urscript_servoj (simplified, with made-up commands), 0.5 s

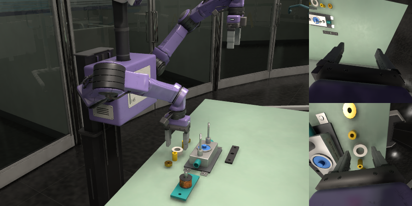R joints 124 39 56 130 -54 -77 9, 361 -112 40, 0 0 -100, -100 -4 0, 63. L joints 153 35 54 76 9 -139 86, 475 242 393, 0 0 -100, 0 100 0, 94. Torso joints 684. Base. Camera 793 -1079 609, -45 82 -35, 88 47 -3
right: servoj([2.1692, 0.6805, 0.9707, 2.2682, -0.9456, -1.3494, 0.1604])
right: rq_move(84)
left: servoj([2.6625, 0.6033, 0.9502, 1.3208, 0.1501, -2.4294, 1.4984])
left: rq_move(0)
set_torso([0.684])
set_base([0.000, 0.000, 0.0000])

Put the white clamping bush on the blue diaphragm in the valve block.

right: servoj([2.1241, 0.6692, 0.9507, 2.2637, -1.0147, -1.3141, 0.1682])
left: servoj([2.6627, 0.6012, 0.9495, 1.3178, 0.1526, -2.4314, 1.4986])
set_base([0.000, 0.000, 0.0003])
